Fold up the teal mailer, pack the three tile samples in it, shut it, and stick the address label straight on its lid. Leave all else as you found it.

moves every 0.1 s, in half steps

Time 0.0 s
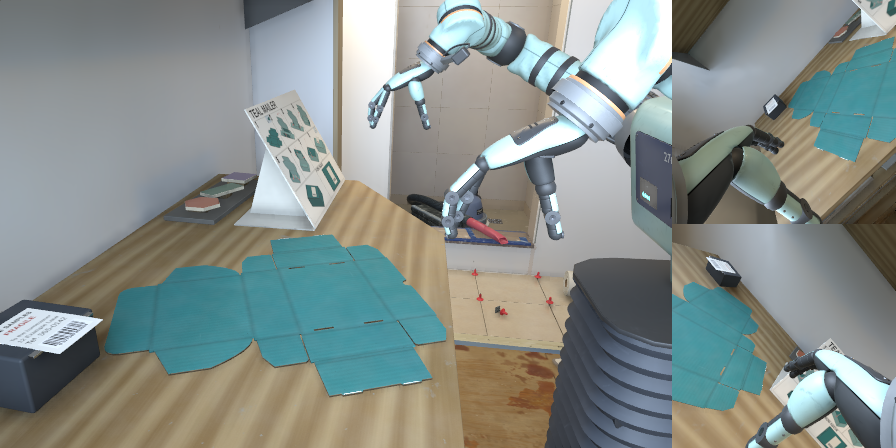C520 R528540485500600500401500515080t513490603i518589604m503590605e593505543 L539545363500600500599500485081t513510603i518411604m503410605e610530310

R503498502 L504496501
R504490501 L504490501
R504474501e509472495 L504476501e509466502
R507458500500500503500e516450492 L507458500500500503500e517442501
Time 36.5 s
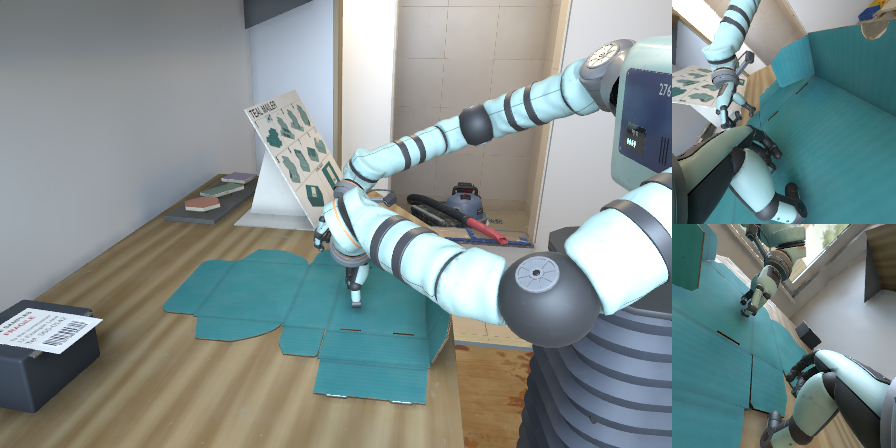C520 R495603479482595476444470423026t512512591i513566592m506536563e578549534 L507605435500600499503500400021t512485589i514438589m505463561e549560354

R499500489t505502500
Rt505503500
R499498489
hold
R500498490t506504499
R500498490t506505499
hold
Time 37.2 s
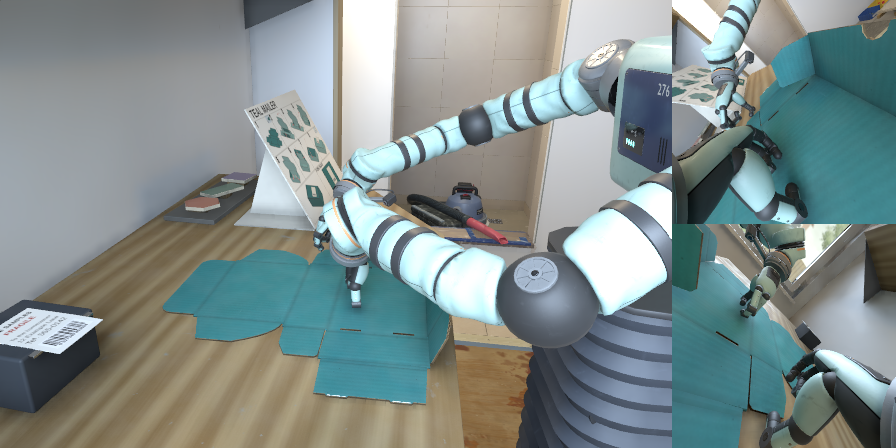C520 R495603479482595475444469423027t512511591i513566592m506536563e578549534 L507605435500600499503499400022t513485589i514438589m505463561e549560354

R500496490t506505498
Rt506506498
R499494489
Rt506505498
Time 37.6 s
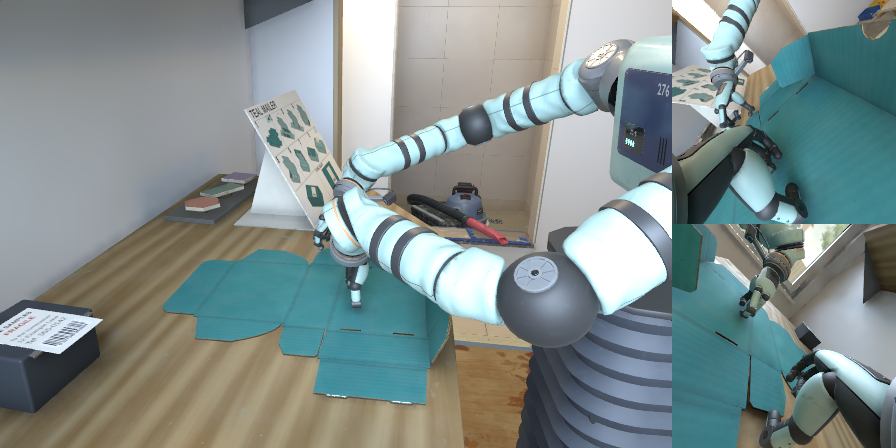C520 R495602479482595475444469423026t513512591i513566592m506536563e578548535 L507605435500600499503499400022t513485589i514438589m505463561e549560354

R500496487
R498494486t507505498
R498494486
R499494484
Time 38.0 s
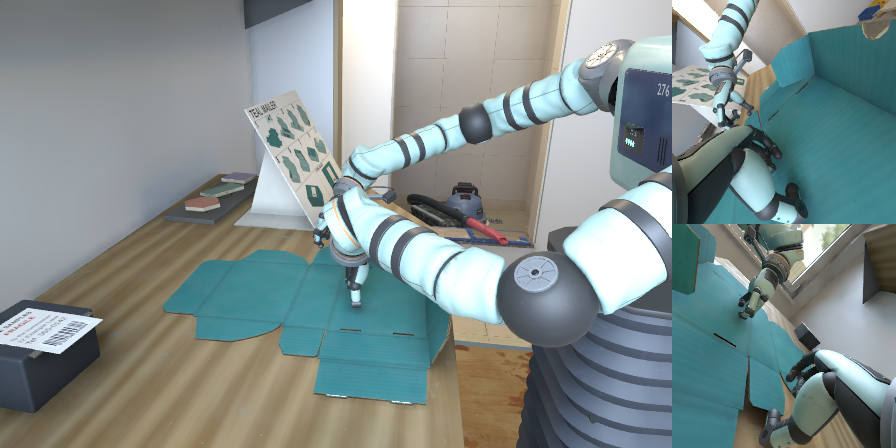C520 R494601479482595475444469423025t513513591i513566592m506536563e578548535 L507605435500600499503499400022t513485589i514438589m505463561e549560354

R499494484
R499492484
R499492484
R498492483t506505497
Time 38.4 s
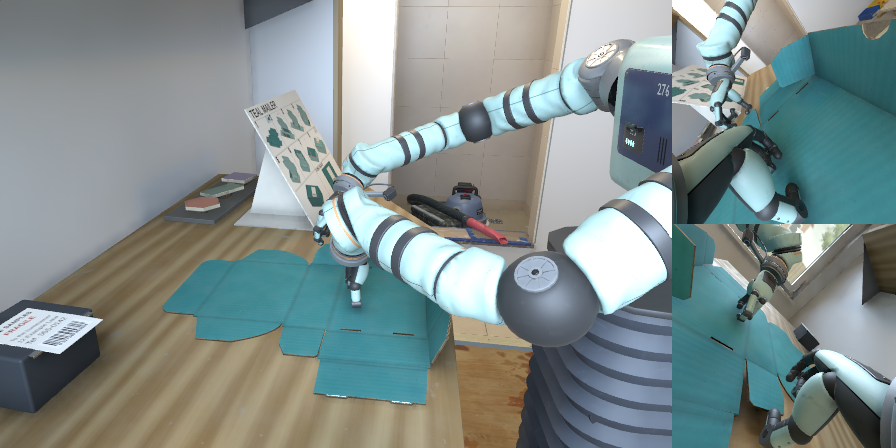C520 R494600479482595476444469423025t513513590i513566592m506536563e578547535 L507605435500600499503499400022t513485589i514438589m505463561e549560353

R499492482
hold
Rt498499501
Rt495496502
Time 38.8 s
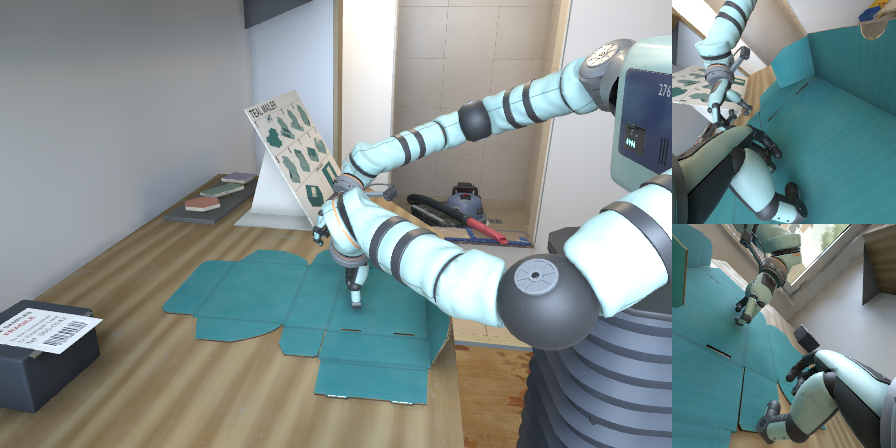C520 R494599477482595475444469423021t518517588i513566592m506536563e578547535 L507605434500600500503500400022t513485589i514437589m505463561e549560354

hold
Rt497497501
hold
R500502507
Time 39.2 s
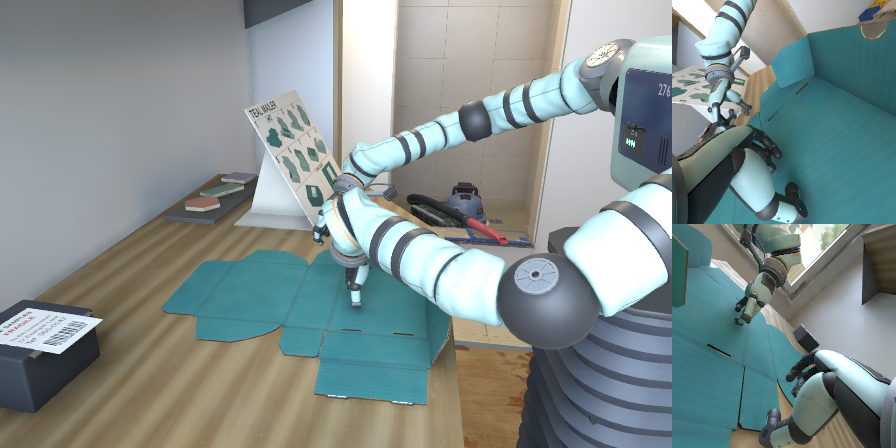C520 R494599477482595475444469423025t513513590i513566592m506536563e578547535 L507605434500600500503500400022t513485589i514437589m505463561e549560354

R502506517
R503508520
R499512514
R500510507
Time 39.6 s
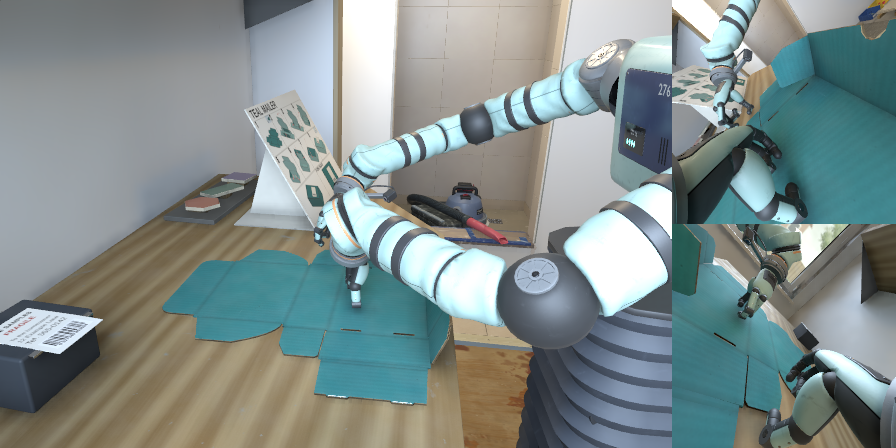C520 R495601481482595475444469423025t513513590i513566592m506536563e579548535 L507605435500600500503500400022t513485589i514437589m505463561e549560354

R500504503
hold
hold
R500508497
R499516494
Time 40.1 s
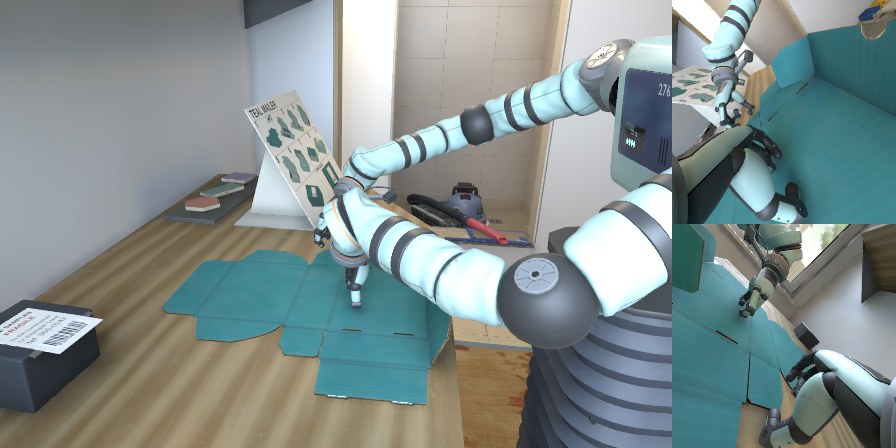C520 R495602481482595475444469423025t513513590i513566592m506536563e579549535 L507605434500600500503500400022t513485589i514437589m505463561e549560354

R498512493
R497508490t501500500
R497508485
R497506485
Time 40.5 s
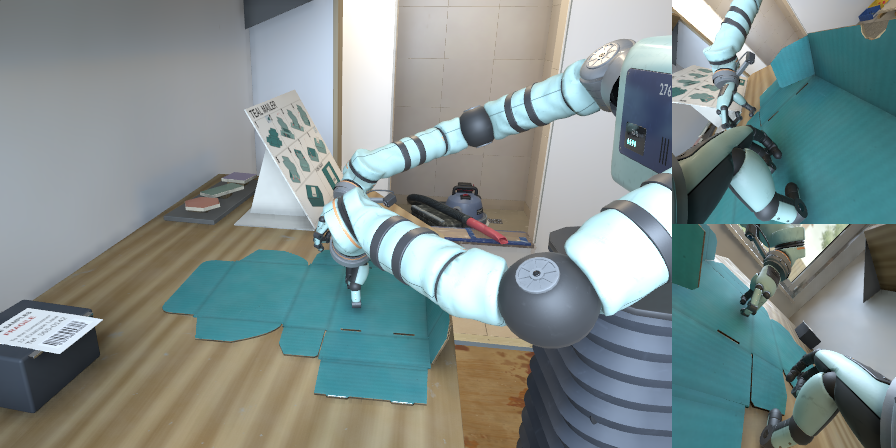C520 R495603479482595476443470423025t512513590i513566592m506536563e578549534 L507605435500600500503500400022t513485589i514437589m505463561e549560354

hold
Rt504501500
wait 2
R499504489
R497502488
R497500488
Rt505502500
